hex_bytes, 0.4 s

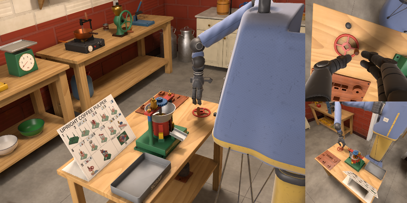R 229 946 1756, 1 100 0, -35 1 -94, 25, tips 0 -24 176, 15 23 178, -15 23 178. Base. Camera 1057, -3 47 88, 100 6 0

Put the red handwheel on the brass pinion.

80D7FB8847F4807837D52800800800800800800800800800800800800
